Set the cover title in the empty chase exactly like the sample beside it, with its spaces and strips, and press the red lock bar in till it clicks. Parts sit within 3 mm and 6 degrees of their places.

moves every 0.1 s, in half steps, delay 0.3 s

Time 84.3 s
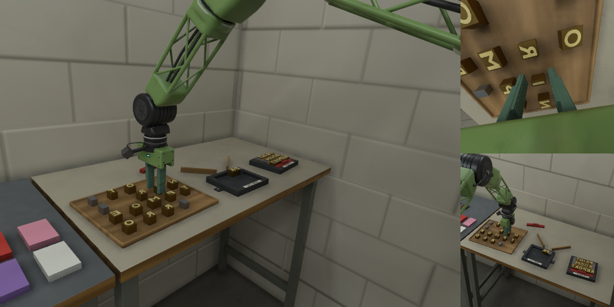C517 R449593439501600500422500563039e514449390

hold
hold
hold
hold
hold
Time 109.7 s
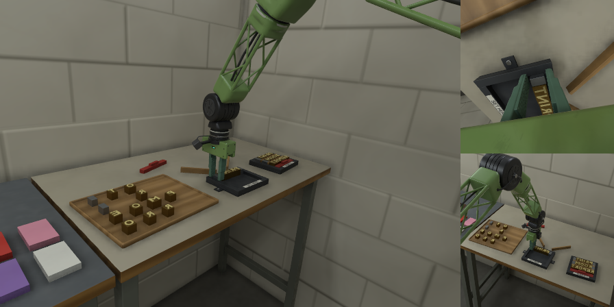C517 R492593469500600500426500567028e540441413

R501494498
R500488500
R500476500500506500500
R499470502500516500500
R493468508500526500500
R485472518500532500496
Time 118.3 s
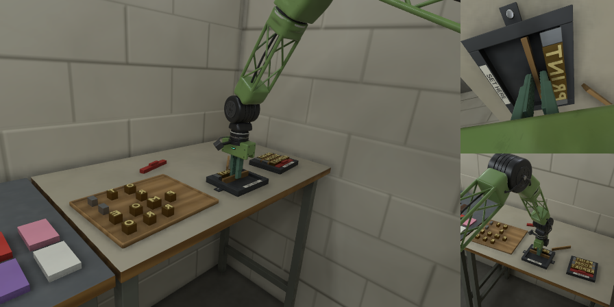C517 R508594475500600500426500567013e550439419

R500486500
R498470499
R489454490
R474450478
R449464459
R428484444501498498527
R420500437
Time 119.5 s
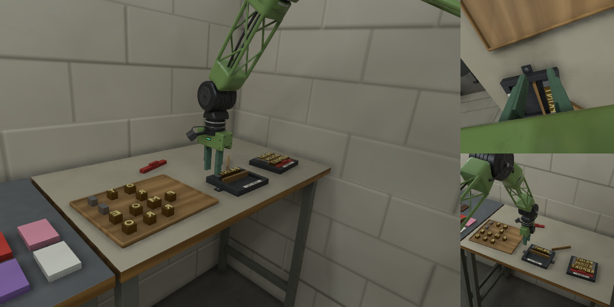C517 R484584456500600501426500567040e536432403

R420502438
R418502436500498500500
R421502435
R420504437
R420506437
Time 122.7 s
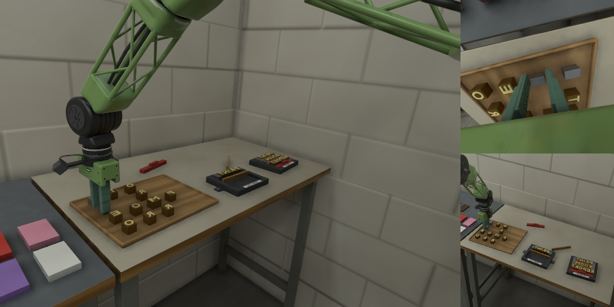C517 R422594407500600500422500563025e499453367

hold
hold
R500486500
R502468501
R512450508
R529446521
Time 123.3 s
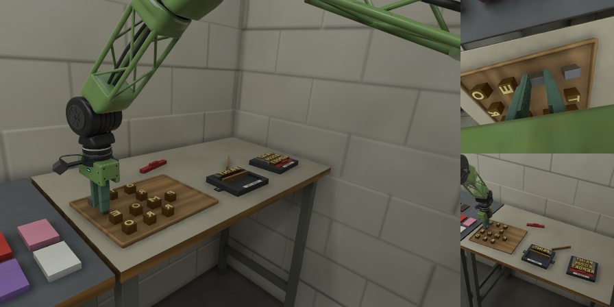C517 R422593407500600500422500563024e499452367

R554462540498502499500
R575482553
R583498560
R585500561
R587500562501502498500
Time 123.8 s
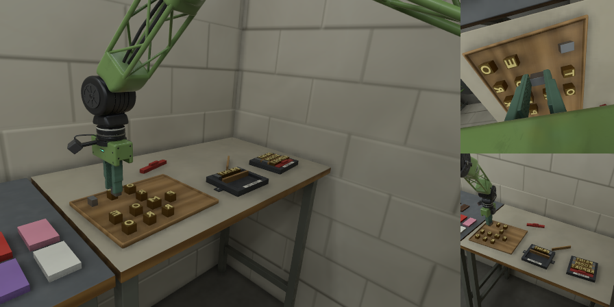C517 R434582415500600500423500564024e507441372

R587500562
R585502561500502500500
R585502561
R587502562
R587500562
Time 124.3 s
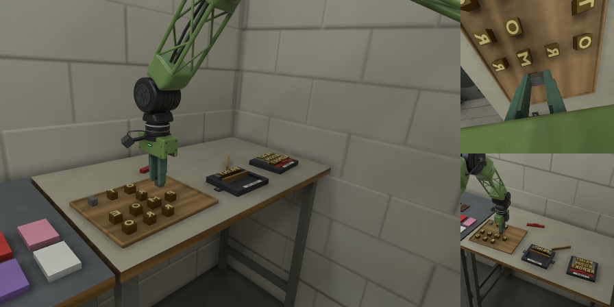C517 R457583432500600500424500565024e520434386

R584500563500502500500
R585502561
R585502561501502498500
R585502561
R585500561
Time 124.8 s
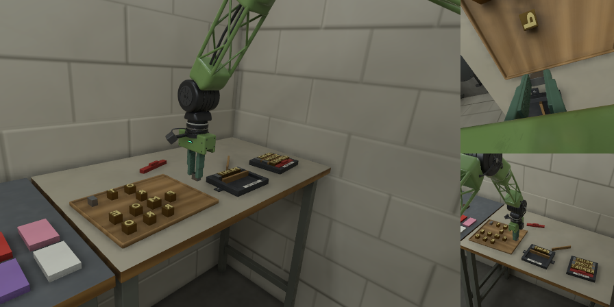C517 R481583449500600499425500566024e534430399

R587500562500502500500
R587500562
R585502561
R581500560
R574500555502502501500
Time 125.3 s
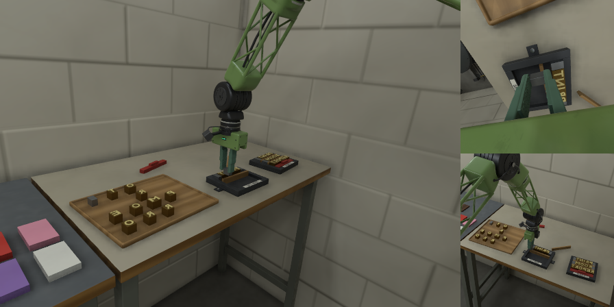C517 R505584466500600499425500567024e549428412

R556500540
R536500525
R515500512501500498500
hold
R500500500
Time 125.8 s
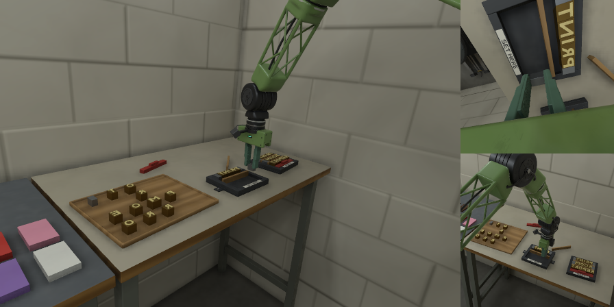C517 R523584479500600500426500567024e561428420

hold
hold
hold
hold
R500512500
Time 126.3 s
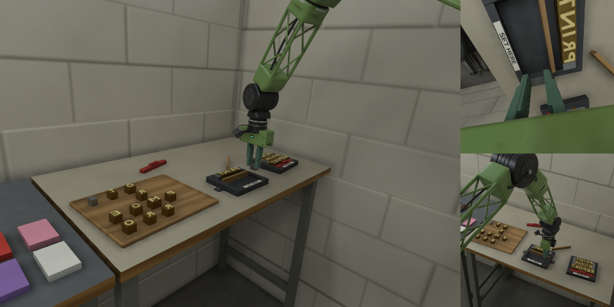C517 R523584479500600500426500567024e561429421

R502524501
R502532501
R502532501
R502526501
R501518503
R501508503
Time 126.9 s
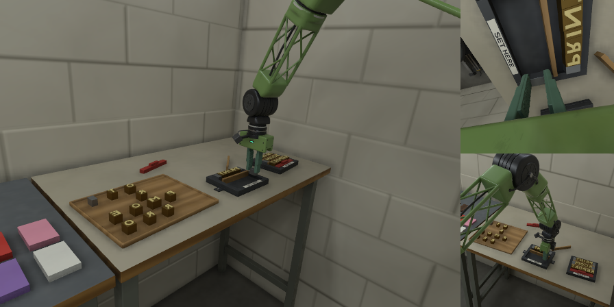C517 R523589479500600500426500567024e560432422

R502504501500500500510
R502502501500500500504
hold
hold
hold
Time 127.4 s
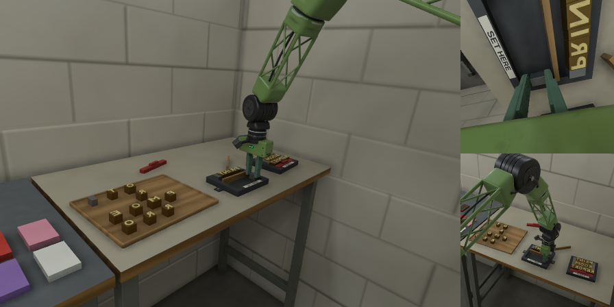C517 R524593480500600500426500567032e560435424

hold
R500484500
R499468497
R487454483
R469452466
R450470443500498500500
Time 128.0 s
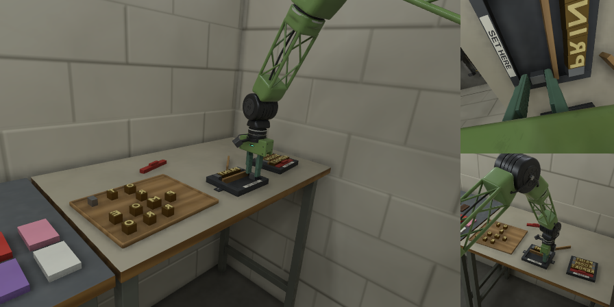C517 R524591480500600500426500567028e560434423

R434490427500496500512
R428502420
R428504420500498500500
R431504419500496500500
R430504421
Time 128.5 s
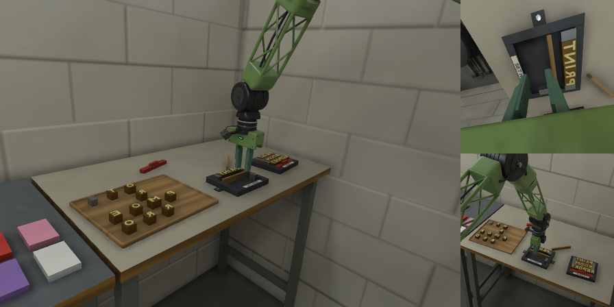C517 R509583464500600500425500566039e551425411

R428504420498496499500
R429504418
R431504419499498502500
R431504419499498502500
R428504420500496500500
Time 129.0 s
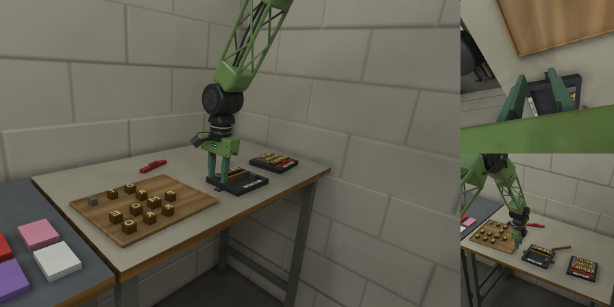C517 R492584443501600500423500564040e538425400

R427504422500496500500
R431504423
R438504428500498500500
R453504446500496500500
R471502467
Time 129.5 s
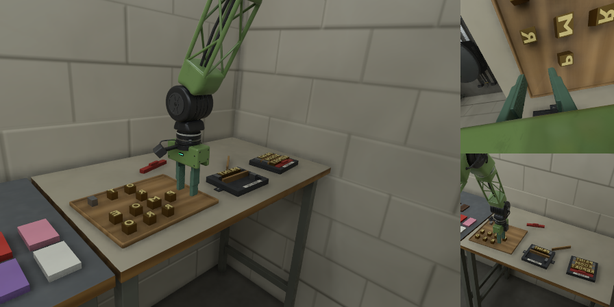C517 R470585419500600500421500562040e522426381

R487500487
R495500496
hold
hold
hold
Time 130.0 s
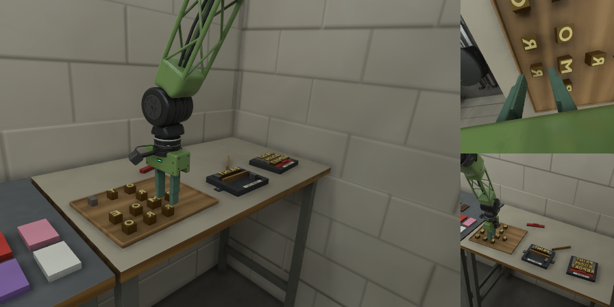C517 R463586411500600500420500560040e517427375

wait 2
R500514500500502500500
R500528500500506500500
R500534500
R500530500500502500500
R500520500
R500512500
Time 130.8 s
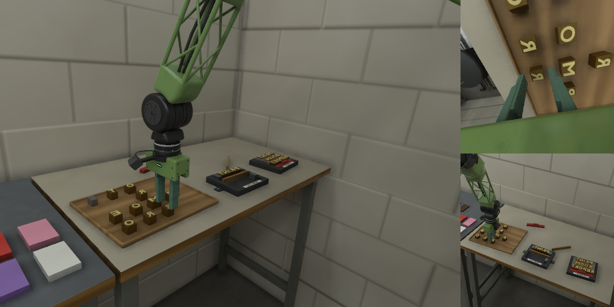C517 R463591411500600500422500562040e515430376

hold
hold
R500500500500500500473
hold
hold
hold
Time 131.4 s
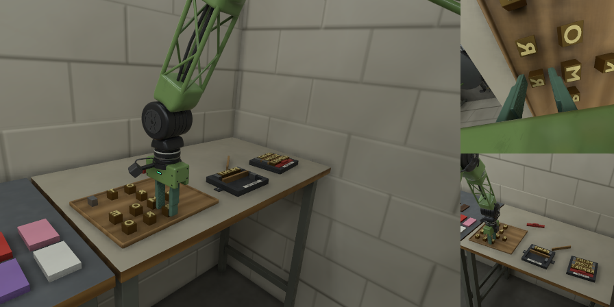C517 R463594411500600500422500563040e514433377

hold
hold
hold
hold
R500486500
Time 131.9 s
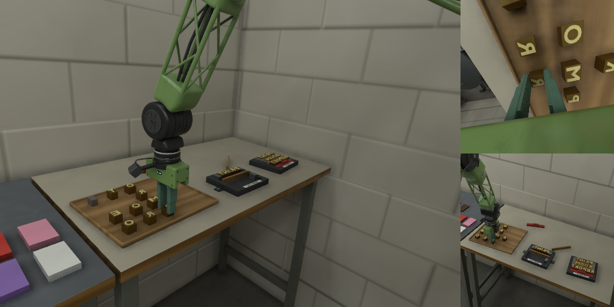C517 R463594411500600500422500563024e514433377

R502468501
R511452510
R523448525
R540462550500502500500
R559482569
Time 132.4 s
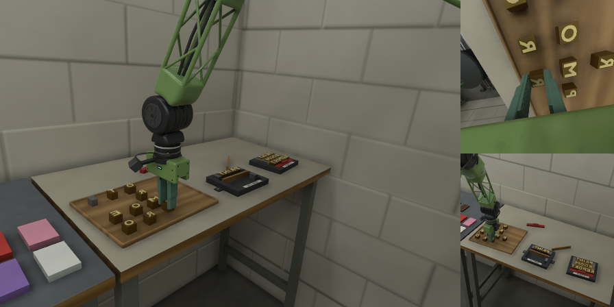C517 R464588411500600500422500563024e517428376

R566496578500502500500
R569500577500502500500
R569500577500502500500
R568502579500502500500
R568502579500502500500
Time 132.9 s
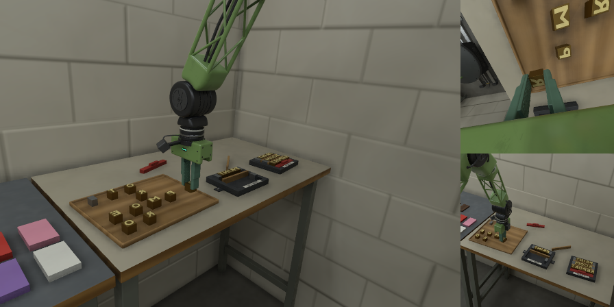C517 R479582429500600500423500564024e529423388

R568502579500502500500
R568502579
R569502577501502498500
R569502577
R566502578500502500500
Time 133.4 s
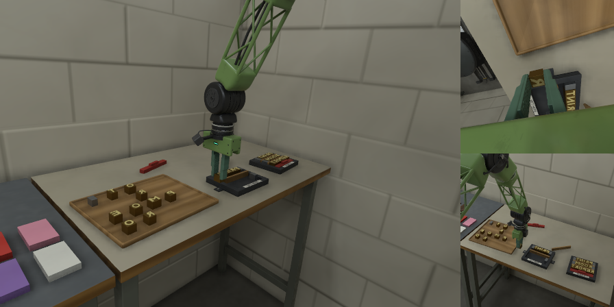C517 R496583449500600500424500565024e540424400

R565502575500504500500
R561502570
R544502551
R528500531
R512498515
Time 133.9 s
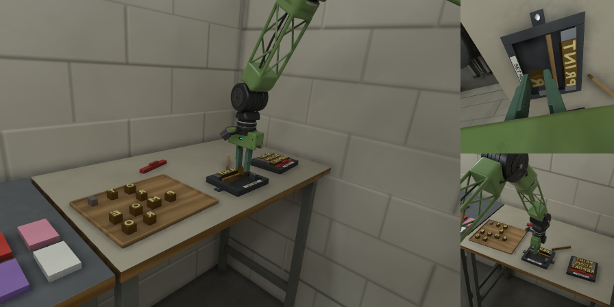C517 R517584472500600499426501567024e556427416

hold
hold
hold
hold
R500512500
R502526501502500501500
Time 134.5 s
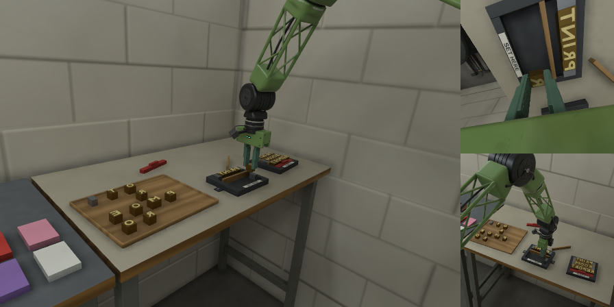C517 R520584476501600500426501567024e559428419

R502532501
R502530501
R502526501
R501520503
R501508503
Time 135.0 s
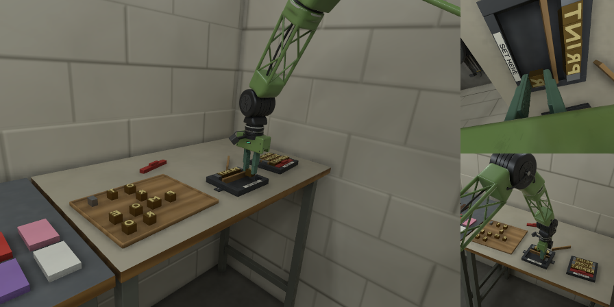C517 R521590476500600500426500567024e558432421

R502504501500500500510
R502502501500500500504
hold
hold
hold
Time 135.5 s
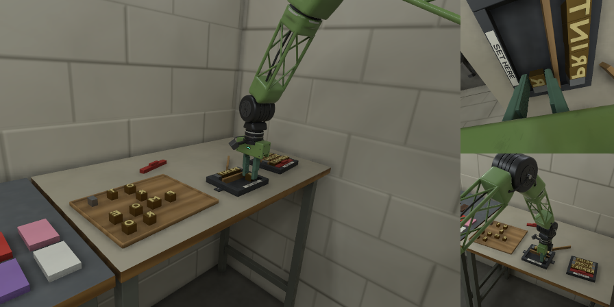C517 R521593477500600501426500567029e557435422

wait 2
R500486500
R496468499
R484454492
R465452486
R437468474
R415488464500500500511
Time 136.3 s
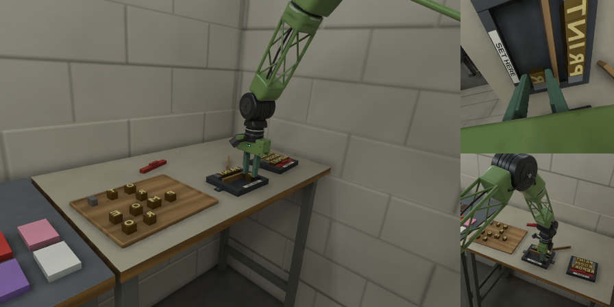C517 R520588477500600501426500567028e558430420

R404500459
R404502458
R406504459
R406506461
R404504460
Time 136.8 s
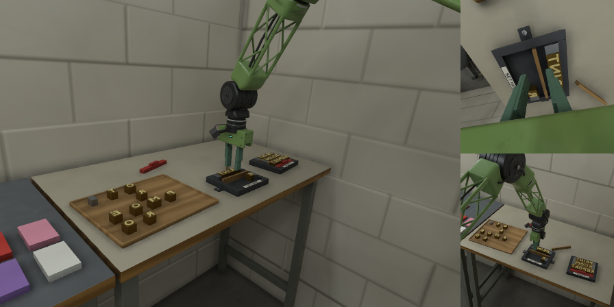C517 R500583468500600501426500567040e545431410

R404502459
R406504459
R406506461
R404504460
R404504459
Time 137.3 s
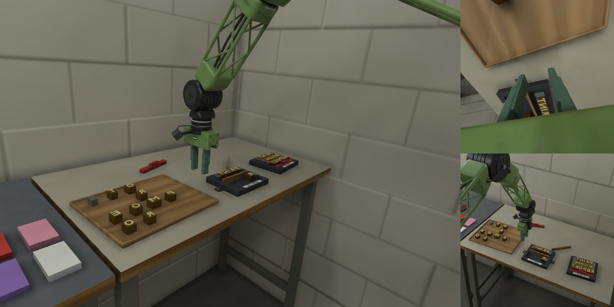C517 R473584457501600501426500567039e529438400

R406504459
R406504461
R409504462
R417504465
R438502472
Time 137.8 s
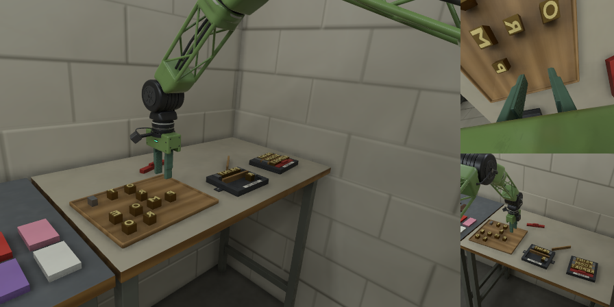C517 R447585445501600501426500567039e515448390

R461502484
R483500494
hold
R500500500
hold
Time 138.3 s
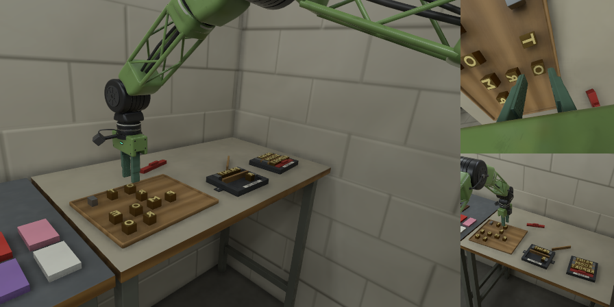C517 R430586438501600501426500567039e508456385

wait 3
R500516500498494499500
R500530500498490499500
R499536502500490500500
R499526502
R500518500
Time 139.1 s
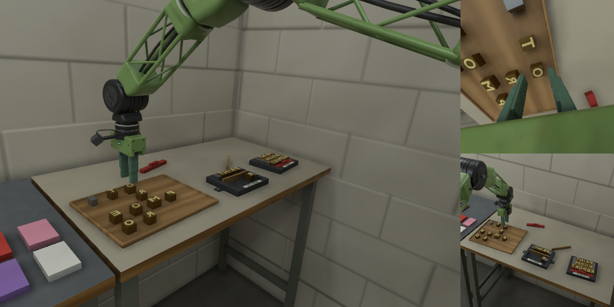C517 R430588438501600500424501565039e507459385

R500512500
hold
R500500500500500500473
hold
hold
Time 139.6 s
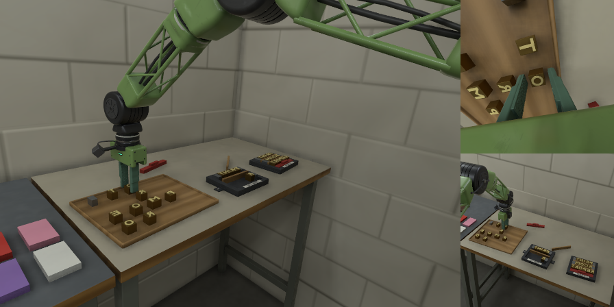C517 R429594438500600500422500562039e506462386

hold
hold
hold
hold
hold
hold
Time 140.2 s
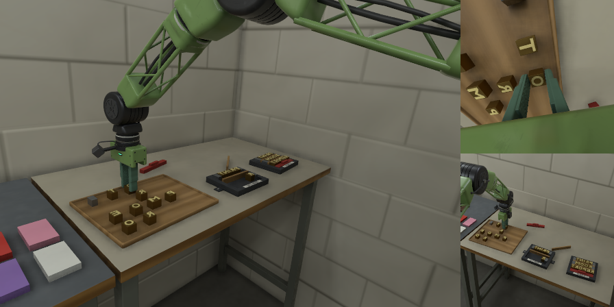C517 R429594438500600500422500562025e506462386

hold
R500484500
R504466501
R519448507
R537446515
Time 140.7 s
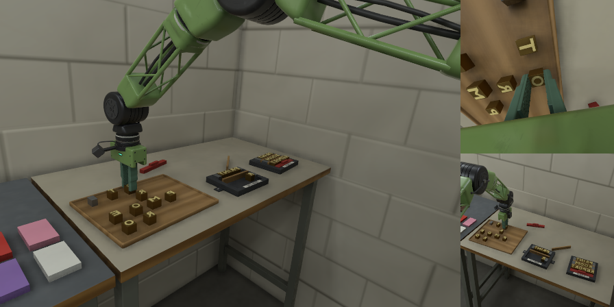C517 R429593438500600500422500562024e507461386

R567462525
R592486534500502500500
R601498539
R600498541500502500500
R603502540
